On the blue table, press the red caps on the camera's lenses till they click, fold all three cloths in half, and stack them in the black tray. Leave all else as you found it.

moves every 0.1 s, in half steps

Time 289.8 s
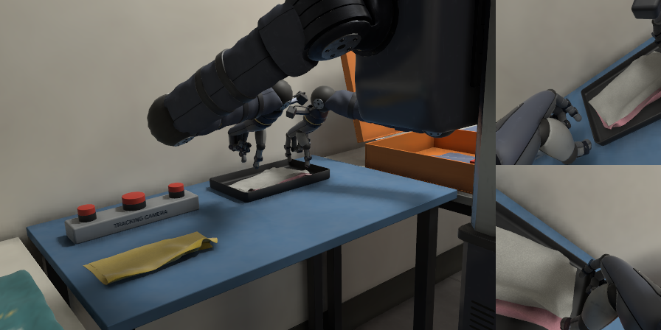C516 R535602615500600500445500584049t515503624i515590625m506543575r490540566l479539560e617564554 L499585558492599511564514425020t515478625i515429626m506456575r490460566l478461560e468542470

hold
R502510501
R503518499
R503522499
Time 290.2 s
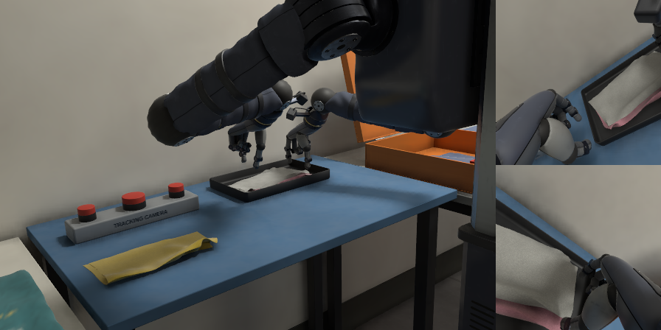C516 R535604615500600500445500584049t515503624i515590625m506543575r490540566l479539560e617564554 L499585558492599511564514425020t515478625i515429626m506456575r490460566l478461560e468542470

R503524499
R503522499502500501500
R502518501
R502510501
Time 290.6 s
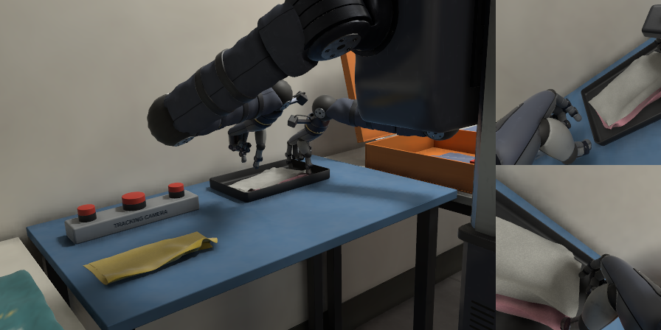C516 R535609615500600501445499584049t515503624i515590625m506543575r490540566l479539560e618565552 L499585558492599511564514424020t515478625i515429626m506456575r490460566l478461560e468542470

hold
Rt500500501
hold
Rt500498501i500502501
R501502498
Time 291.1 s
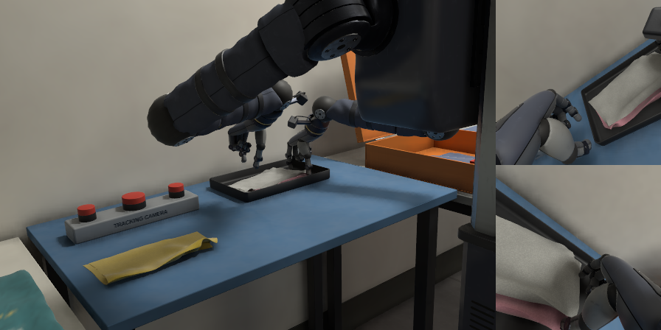C516 R535609615500600501445499584049t515503625i515591625m506543575r490540566l479539560e618565552 L499585558492599511564514425020t515478625i515429626m506456575r490460566l478461560e468541470

R502502497t501495500i501504500
R503502495
R503502495t500493499i500504500
R503502495t500494499i500503500
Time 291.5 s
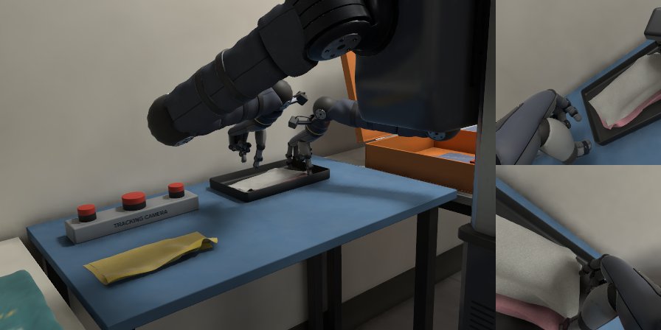C516 R536609614500600501445499584056t515498625i515595625m506543575r490540566l479539560e618566552 L499585558492599511564514425020t515478625i515429626m506456575r490460566l478461560e468542470

R505502496t500494499
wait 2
Rt500499500
Rt500501500
hold
Rt500502500
Rt499500500i500502500
R497502501
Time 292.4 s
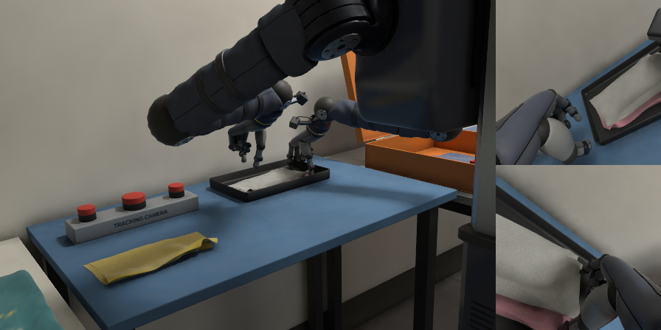C516 R536609614500600501445499584062t515494624i515598625m506543575r490540566l479539560e619566552 L499585558492599511564514425020t515478625i515429626m506456575r490460566l478461560e468542470

R497502501500498500500t499498500i500503500
R496502502500496500500
R496502502500496500500t500497500i500504499
R496502502500494500500
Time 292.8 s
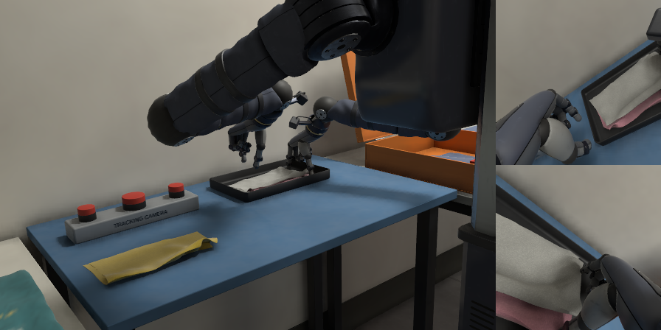C516 R536610614500600500443500582066t515491624i515601625m506543575r490540566l479539560e618566552 L499585558492599511564514425020t515478625i515429626m506456575r490460566l478461560e468541470

R496502502500494500500t500498499i500503499
R496502502i500501500
Rt500499499
hold
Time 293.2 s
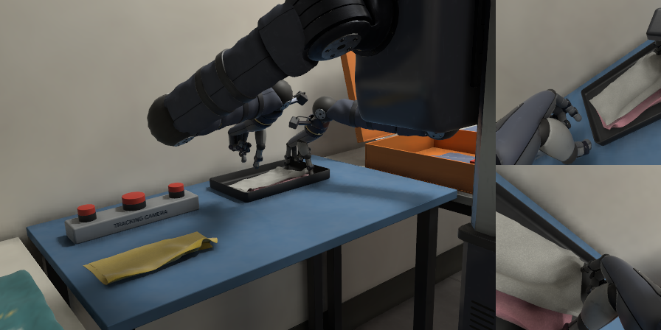C516 R535610615500600500441500581070t515489623i515604624m506543575r490540566l479539560e618565553 L499585558492599511564514425020t515478625i515429626m506456575r490460566l478461560e468542470

R500500500t501501500
Ri500499500
Rt501503500
Rt501504501
R500498500t501505501
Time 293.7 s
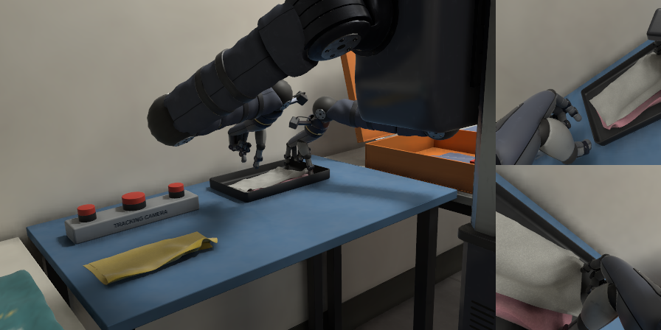C516 R535610615500600500441500581066t516492623i515603624m506543575r490540566l479539560e618565553 L499585558492599511564514425020t515478625i515429626m506456575r490460566l478461560e468542470

R500482500
R501466498t499509503i500493501
R506456494502498501500t499516501i500484501
R512454489502496501500t499513501
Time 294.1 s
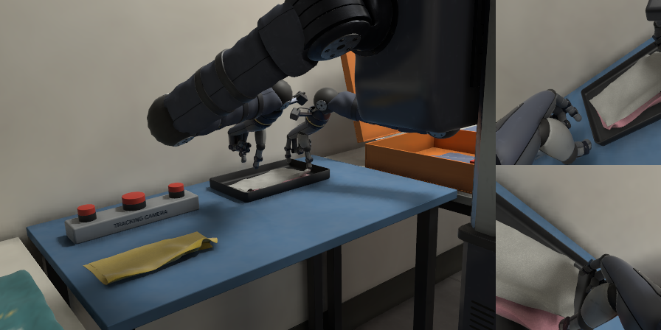C516 R536602614499600501440499580048t515505626i515591626m506543575r490540566l479539560e619564554 L499585558492599511564514424020t515478625i515429626m506456575r490460566l478461560e468541470

R529452474503492502500t500507499i500488500
R544450457505488503500t500507499i500488500
R557448449505486503500t500508499i500488500
R559448445505484503500t500510500i500488500e583498494
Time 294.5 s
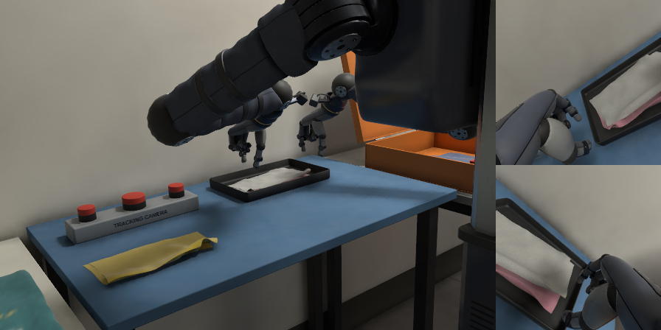C516 R546591604496600505433494574031t515514624i515576625m506543574r490541566l479539560e632566552 L499585558492599511564514424020t515478625i515429626m506456575r490460566l478461560e468541470

R554454449505486503500t500510500i500495500e575492494
R545460456505488503500t500509500i500495500
R533470467503490502500t500503499i500493499m500500499
R524480477500494500500t502517496i503477494m500500497r500500498l500500498
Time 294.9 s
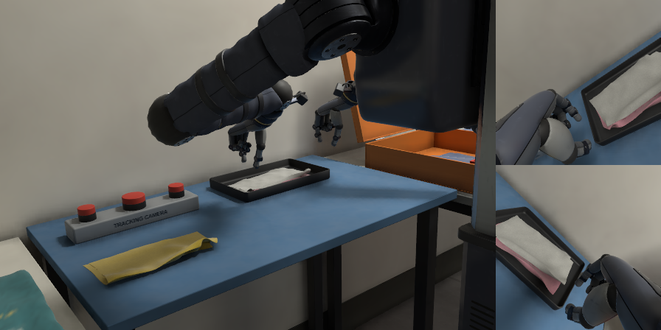C516 R555583596494599509428489568017t515523624i515568625m506543574r490541566l479539560e646564551 L499585558492599511564514425020t515478625i515429626m506456575r490460566l478461560e468541470

R512490489t500503499i500496499m500501500r500499500l501500500
R502498497500498500500t501516496i502487496m500500499r500500498l500500498
Rt499493502i498512503m500500502r500500501l500500501
Rl500500501
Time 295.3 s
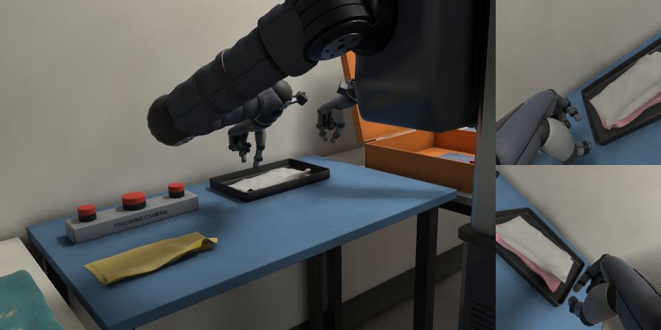C516 R556582595494599509427490567006t516531623i516562624m506543574r490540565l478539559e648564551 L499585558492599511564514425020t515478625i515429626m506456575r490460566l478461560e468541470

B500500501
Rr500500501 B500500508
B500500521
B500500535
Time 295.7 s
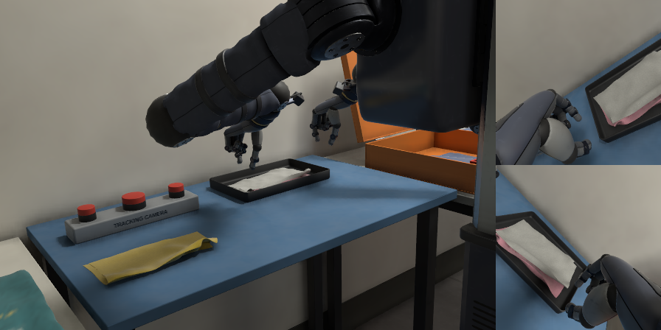C516 R550582594493599508424489564017t515524624i515569625m506544574r490540566l479539560e646564552 L495585554491599510567514427020t515478625i515429626m506456575r490460566l478461560e468541467

R497500498 L495500497 B500500548
R495500496 B500500559
B500500566
B500500570
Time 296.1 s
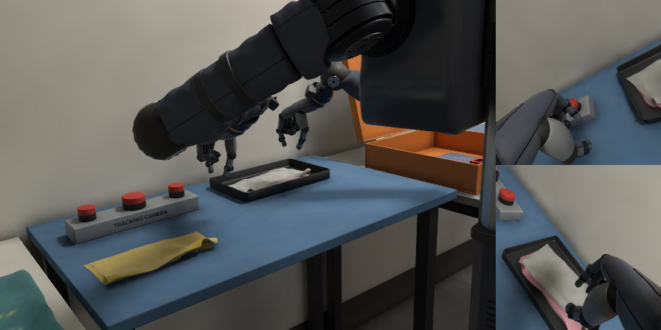C516 R525582584492599507414490549017t515524624i515569625m506544574r490540566l479539560e628564560 L478585535490599509580514441020t515478625i515429626m506456575r490460566l478461560e467541446

R500500500 B500500571
B500500569
B500500564
B500500556
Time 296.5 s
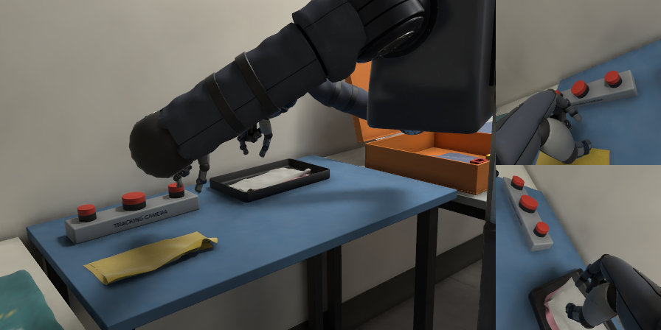C516 R500582567491599505405490530017t515524624i515569625m506544574r490540566l479539560e605564566 L464585510488599507590514459020t515478625i515429626m506456575r490460566l478461560e472541420

B500500545
B500500532
B500500518
R504500503 L502500504
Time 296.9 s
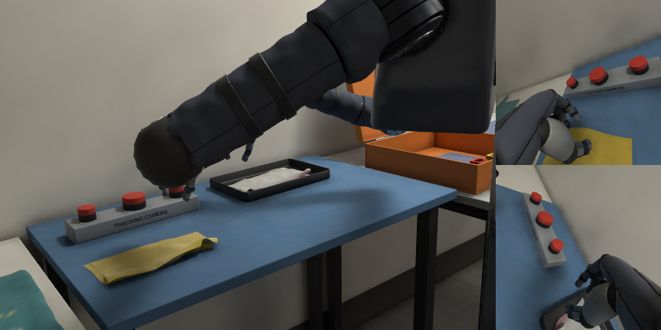C516 R490582559490599504403490522017t515524624i515569625m506544574r490540566l479539560e593564567 L460585499488599506593514466020t515478625i515429626m506456575r490460566l478461560e477541408

hold
hold
hold
hold
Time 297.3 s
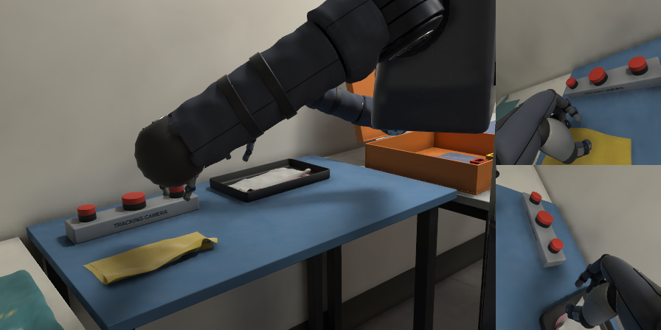C516 R491582560490599504403490522017t515524624i515569625m506544574r490540566l479539560e594564567 L460585500487599505593514466020t515478625i515429626m506456575r490460566l478461560e477542408

R495500482500504500500 L494500488500504500500t501497500i500502500
R490502460499508498500t500506499i500495499m500500499r500500499l500500499 L490500476499506498500t501492499i500506499m500500499l501500499
R485504436498510496500t500501500i500499500m499500500r501500500l501500500 L482502462498510496500t500497500i499502500l501500500
R481504420498512496500t500507499i501494499m500500499r500500499l500500499 L477504451498514496500
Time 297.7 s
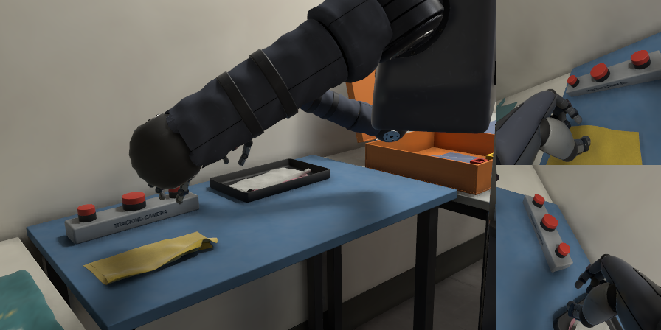C516 R489583550492600504404491528013t515527624i515567625m506543574r490540566l479539559e589567562 L457586494489599505591512460014t515473624i515432626m506456574r490460566l479461559e477540402

R479506407498516496500t500499501i500501501m500500501r500500501l500500501 L472504442497516495500i500499500
R476506402498518496500 L471502441497518495500m500500501
R476506402498518496500 L469502440497518495500e505464432
R478506401498518496500e444514432 L469502440497518495500e507462435
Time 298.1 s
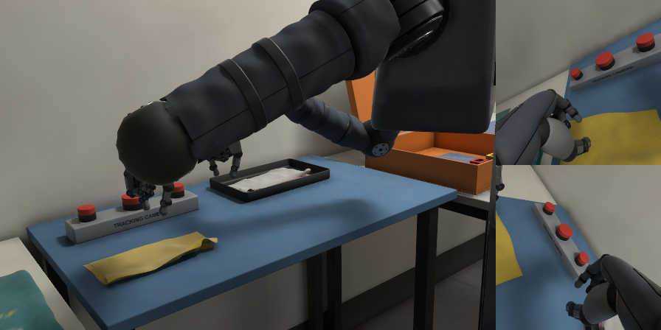C516 R484585528495600503409494541014t515527625i515567626m506543575r490540566l478539560e577573548 L451586480494600504585507448015t515474625i515432625m506457574r490460566l479461560e478534386

R477508399498516496500e442500449 L470502439497518495500e511464438
R477508399496516497500e441496447 L471504441495516496500
R476508402496518497500e446498431 L470504441496516497500
R477508404498518496500e448496426 L471504441498518496500
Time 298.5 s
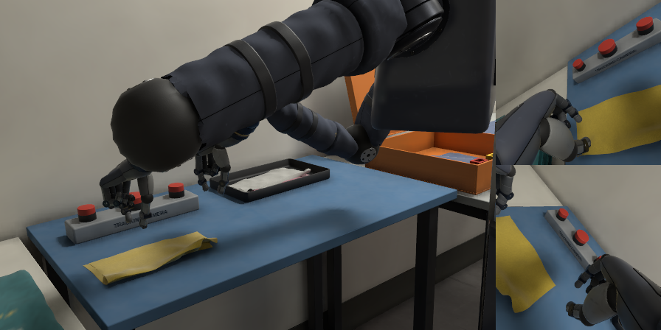C516 R479586506498600501415497553014t515526625i515567626m506543575r490540567l478539560e564573534 L445587467497600502578503437015t515474625i515432625m506457575r490460566l479461560e481526374

R479514407498516496500e448484448 L472510442497516495500
R482522417498514496500e449474475 L476520449497514495500
R487536444496510497500e461476495 L482534466498510496500
R493546470e478484509 L491546482499506498500
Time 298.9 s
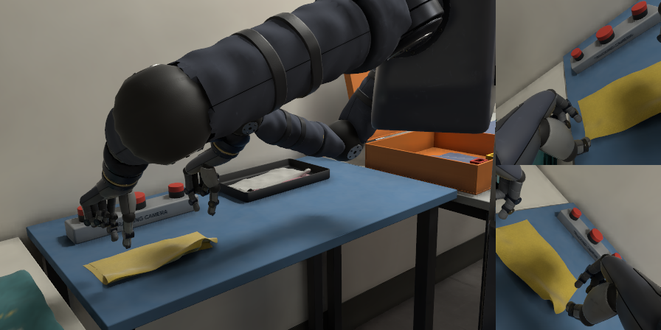C516 R475593490500600500421500561014t515526625i515567626m506543575r490540567l478539560e554568527 L440593457500600500572500430015t515474625i515432625m506457575r490460566l479461560e484522367

R498544488e487488518 L496544493
R500532496500500500500e490490519 L501532497
R500518500e495494512 L502516499
Re500498504
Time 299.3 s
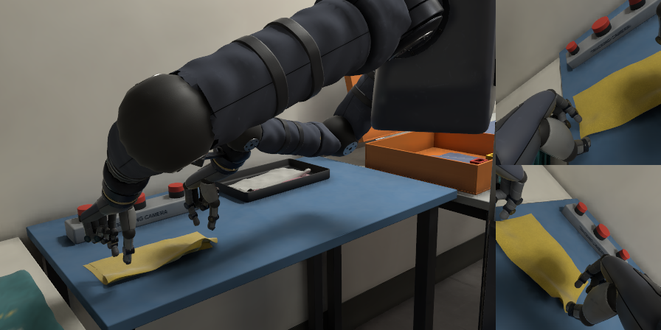C516 R475599489500600501421499561014t515526625i515567626m506543575r490540567l478539560e551566530 L440599456500600500571500430015t515474625i515432625m506457575r490460566l479461560e484525368

hold
hold
R504508495500506500500e498500496 L496510502500506500500
R506516490500512500500e495498494 L495518503500512500500
R505520488500514500500e493498490 L492522502500514500500
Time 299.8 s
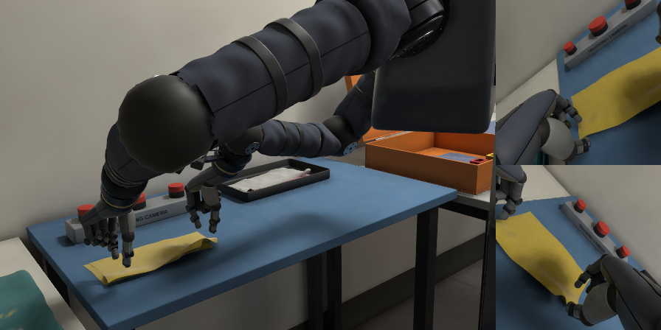C516 R476601488500600500424499564014t515526625i515567626m506543575r490540567l478539560e551566529 L439601457500600500568500427015t515474625i515432625m506457575r490460566l479461560e484525368

R506520490500512500500e495498491 L491524500500512500500
R508522489500508500500e494494497 L494522501500508500500
R510524488500504500500t500497500i500502500e490492503 L498522501t500502500i499498500
R508524489i500503500e493494504 L500522500500502500500
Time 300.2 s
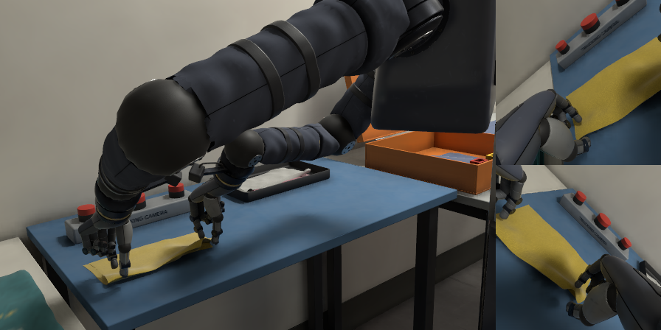C516 R477606485499600501428499569015t515526625i515568626m506543575r490540567l478539560e549565528 L438606457500600500563500422016t515475625i515431625m506457575r490460566l479461560e483527370

R508522489e496496502 L502522499
R506520490e496496502 L502520499i500499500
R505518493e496498502 L502516499
R503510496e498498501 L500510500
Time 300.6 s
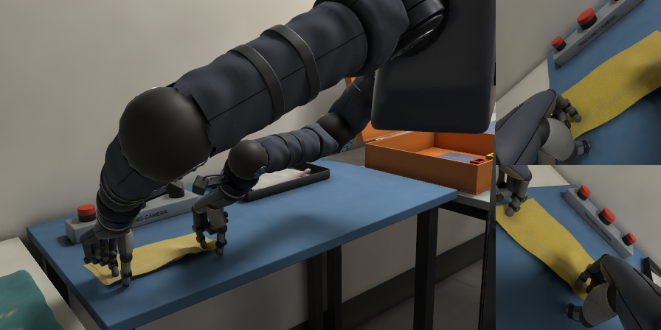C516 R479610484499600501428499570019t515523625i515571626m506544575r490540567l478539560e548564529 L438610457500600500562500422018t515476625i515431625m506456575r490460566l479461560e483528371

R502504499
R500504500499500498500i500499499
hold
Ri500498499 Li499498501
Li499497501
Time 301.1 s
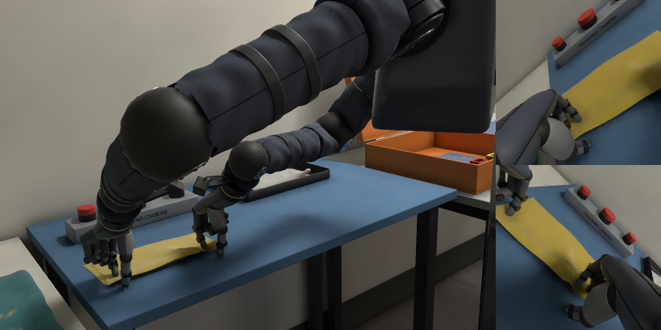C516 R479610483499600501428499570019t515523625i515571625m506544575r490540567l478539560e548564529 L438610457500600501563501422017t515476625i515431625m506456575r490460566l479461560e483528372

R499504503t500502500i500499500e495494507 L500508500t500498500i499498501
R494504505t500504499i500496500e489488513 L497508504t500496499i500502500
R488504511t500504500e487486514 L493508508t501487497i501511497m500500498r500499498l500500498
R483502515t500506500e489486513 L491508509t500495500i500504500m500500499r500499500l500501500
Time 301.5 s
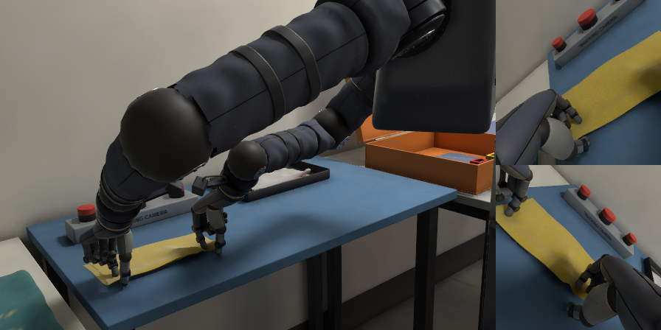C516 R478610484499600501428499570013t515527624i515567625m506543575r490540567l478539560e546562531 L437610458500600501563501422010t515471624i515436624m506457574r490460566l479461559e482529372

R484502517t500504500i500498501e489486513 L491506509t501488497i502511497m500500499r500500499l500500499
R489502513i500499501e489486513 L497504506t503475490i505524490m500500497r500500497l500499498
R495502507i500498501e489488510 L499504503t505462479i507534480l501500497
Rt500505499i500499500m500500499r500500499l500500499e494490505 Lt503471485i505526486m500500497r500500497l501499497
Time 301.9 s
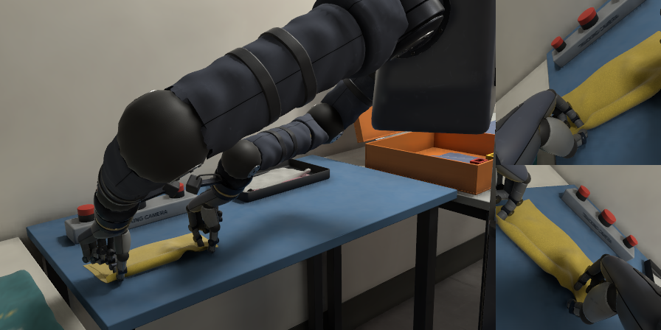C516 R476610487500600500428499570007t515531624i516561625m506543575r490540567l478539560e543559533 L436611459500600500563500422000t516461622i517446622m506457571r490460563l479460557e482529374

Rt501513497i501493498m500500497r500500497l501500497 Lt502476489i504521490m500500497r500500497l501499498
Rt500499500i499502501m500500499r500500499l501500500 Lt502482493i503516494m500500497l500500498
Ri499504501m500500501r500500501 Lt501487496i502511496m500500497r500499497l500500498
Ri498506502l500500501 Lt500492498i500506498m500500497l500500498
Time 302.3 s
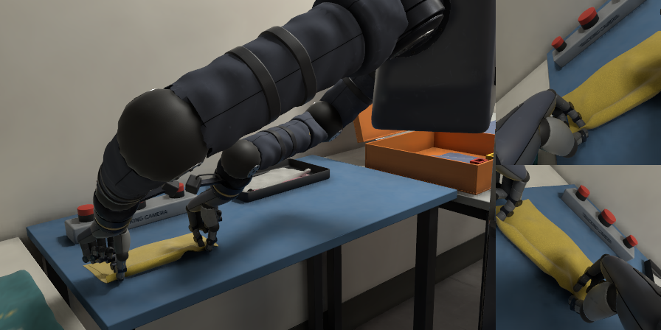C516 R475610487500600500428499570002t515534624i516559625m506543573r490540565l479539559e543558533 L436610459500600500563500422000t518461622i519447623m506456567r490460560l479460554e482529374

Rt500503501i500499501 Lt499489497i499508497m500500497r500499497l500499498
Rt500505500 Lt500488496i500510496m500500497l500499498
Rt500506500i501496500 Lm500499498r500499498
R500502500t500505500i501495500 Lt501487495m500499498l500499499
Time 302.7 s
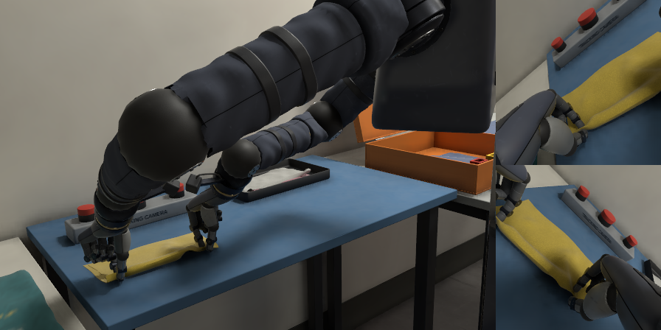C516 R475610487500600500428499570000t515536624i516558625m506544574r490540566l479539559e543558533 L436610460500600500562500422000t516461623i517447623m506456564r490459557l478459552e482529374

Rt500505500 Lr500499499l500499499
Rt500505500i500495500 Lr500499499
Rt500506499i501493499
Rt500507499i500496499
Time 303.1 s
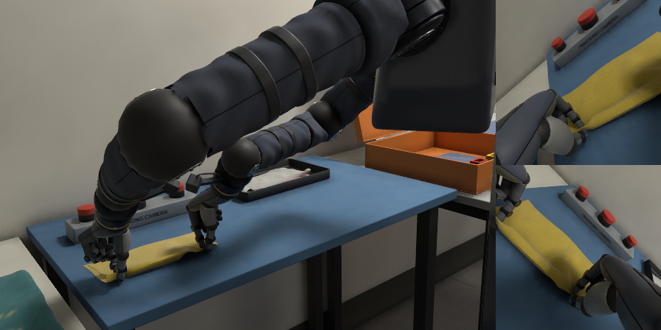C516 R475610487500600501428499570000t515538625i516556627m506544574r490540566l479539559e543558533 L436610460500600500562500422000t516461623i517446623m506455563r490457556l478458551e482529374

hold
Rt501510497i501489497m500500499r500500499l500500499
Rt502516494i503482494m500500497r500500497l500500497
Rt503520492i504478491l501500497e494494505
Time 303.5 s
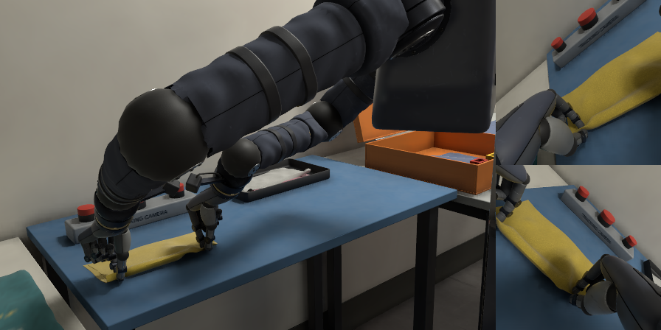C516 R475610487499600501428499570000t514540625i516555627m506544573r490540564l479539558e543558533 L436610460500600500562500422000t516461623i517446623m506455563r490457556l478458551e482529374

Rt503521492i504478491m500500497r500500497
Rm500500497r500500497l501501498
Rm500500497l500500498
Rm500500497r500500497l500500498
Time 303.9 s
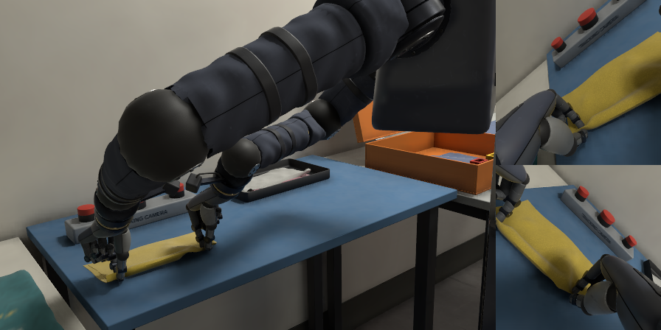C516 R475610487499600501428499570000t514540625i516555627m506544569r490540561l479540555e542557534 L436610460500600500562500422000t516461623i517446623m506455563r490457556l478458551e482529374

Rm500500497r500500497l500500498
Rm500500497l500501498
Rm500500497r500500498
R499502498t502516494i503483493m500500499r500500499
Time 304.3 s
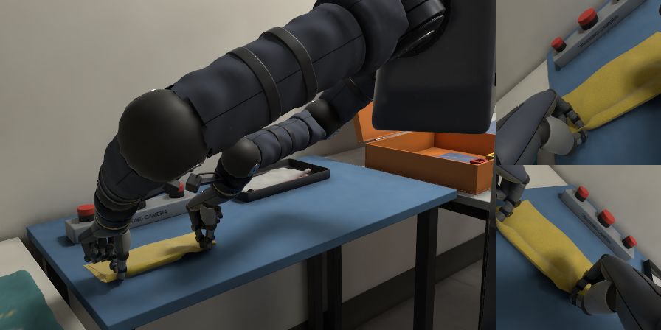C516 R475610487499600501428499570000t514540625i516555627m506544565r490540558l479540553e542557534 L436610460500600500562500422000t516461623i517446623m506455563r490457556l478458551e482529374

R499496498t501509497i501489496m500500504r500500503l500500502
R499486498t500494499i499504499m500499507r500500504l500499506
R500478500t500489500i498509499m500499507l500499505e490486507
R500472500t500490500i499507499m500500502r500500502l500500503e486480512
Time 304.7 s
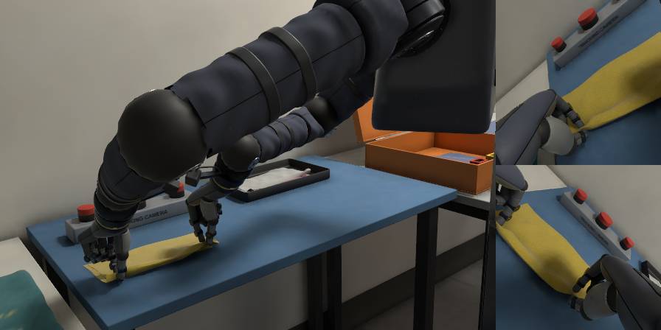C516 R476606487500600500428499570002t515534624i516560625m507543572r490540562l478539558e541556535 L436610459500600500563500422000t516461623i517446623m506455563r490457556l478458551e482529374

R500468500t500486500i499513500m500500502r500500502l500500502e488484508
R500476500t500491500m500501502r500500502e493490504
R497484499r500500502
Rr500500502
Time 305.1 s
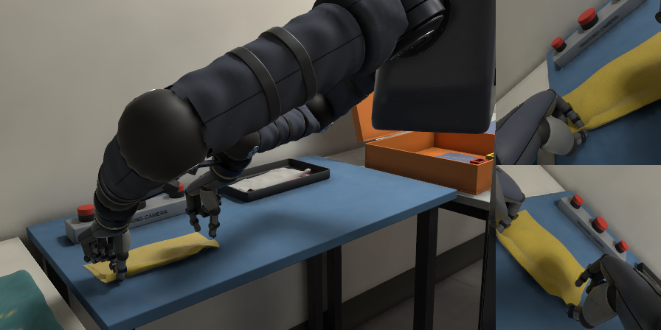C516 R475601487500600500428500570018t515524624i515570625m507544574r490540565l478539559e539553536 L436610460500600500562500422000t516461623i517447623m506455563r490457556l478458551e482529374

hold
hold
hold
R497500506496496497500t500506500i500495500
R491500514495490494500
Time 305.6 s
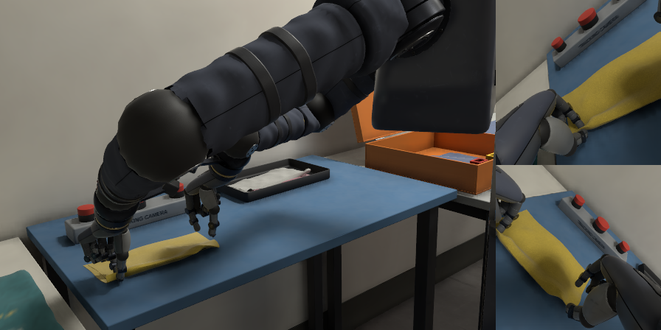C516 R475601488501600499427502568015t515526625i515568626m507544574r490540566l478539559e540553537 L436610459500600500562500422000t516461623i517446623m506455563r490457556l478458551e482529374

R486502521493484490500i500495500
R483502527491480487500t501510498i501490498m500500499l501500499
R480502531490478485500t500501500i500499500m499500500l501500500
R480502531490476485500i500501500
